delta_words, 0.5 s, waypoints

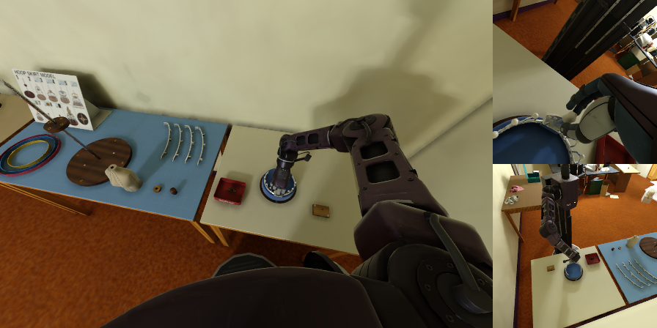R 142 640 307, 0 100 1, -30 1 -96, 19, tips 13 24 104, 20 55 105, 6 55 105, -8 34 56, -18 33 50. Base. Head -10 56. Camera 753, 0 83 56, 100 0 0

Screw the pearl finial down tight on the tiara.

R left 1 up 1 near 1 ccw 63 open 1t500500500i500500499m500500500r500500499l500500500 B500500500 E500499
